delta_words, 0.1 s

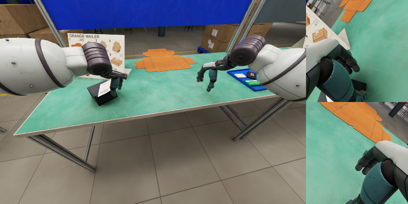R 312 356 520, 0 100 0, -19 0 98, 80, tips 22 8 154, 30 108 155, 6 108 154. L -215 368 469, -24 97 0, -10 -2 -100, 54, tips 23 -26 153, 30 -97 155, 6 -103 154. Base. Head -11 45. Camera 426, 0 70 71, 100 0 0

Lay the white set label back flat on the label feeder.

R right 0 tipaway 0 open 1t500500500i500500500m500500500 L right 29 up 6 near 17 tipaway 1 ccw 7 tipright 6 open 28t497523500i500489500m500495500 B500500500
